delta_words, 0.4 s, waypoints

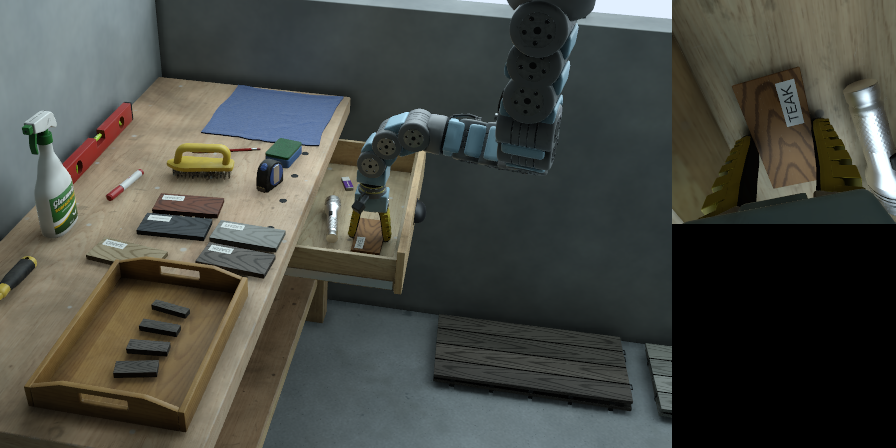R 120 1125 1672, 0 100 0, -98 0 19, 67. Base. Camera 1776, 2 55 84, 100 -3 0

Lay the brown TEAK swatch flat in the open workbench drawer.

R down 1 open 15 B500500500
